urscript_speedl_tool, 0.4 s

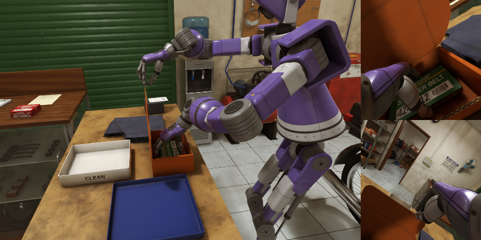R -139 237 938, -34 94 -6, -92 -34 -17, 1, tips 15 37 124, 21 52 126, 4 54 125, -12 55 122. L -59 526 896, -1 100 9, 99 0 17, 80, tips 16 -1 125, 21 -95 126, 4 -96 126, -13 -95 122. Camera 1402, -1 40 92, 100 3 0

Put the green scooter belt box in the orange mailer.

speedl(in_tool([-0.002, -0.007, 0.027, 0.00, -0.01, 0.02]), a=5) # right
rq_move(255) # right
set_thumb([0.003, 0.022, -0.007]) # right
set_index([-0.002, -0.013, -0.004]) # right
set_middle([0.000, -0.009, -0.002]) # right
set_ring([0.000, -0.004, 0.000]) # right
speedl(in_tool([0.003, 0.001, -0.027, 0.00, 0.00, 0.00]), a=5) # left
rq_move(37) # left
set_thumb([0.001, 0.042, -0.001]) # left
set_index([0.000, -0.024, -0.002]) # left
set_middle([0.000, -0.010, 0.000]) # left
set_ring([-0.002, -0.015, 0.000]) # left
